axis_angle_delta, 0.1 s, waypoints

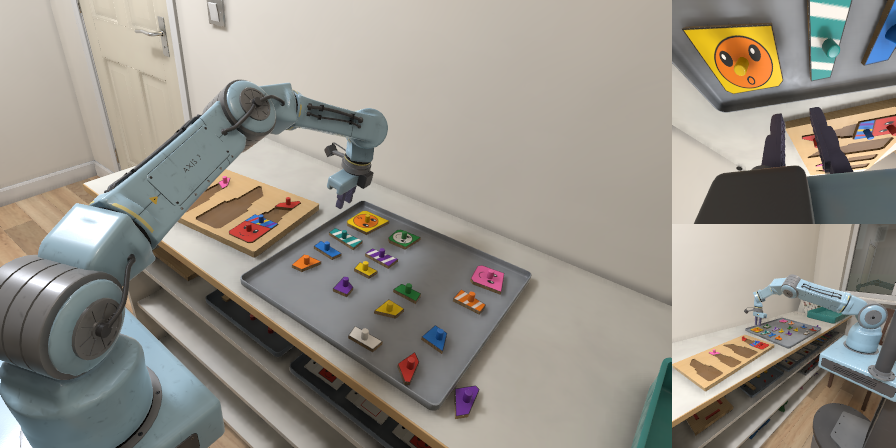R 739 137 82, -2 18 -98, -100 -8 1, 26. Base. Camera -11 -458 637, 64 54 -55, 66 -75 4

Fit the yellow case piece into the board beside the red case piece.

position: 4.0 -3.7 -1.3; rotation: 0.17 -0.04 -0.99 23.7
base: 0.0 0.1 0.0
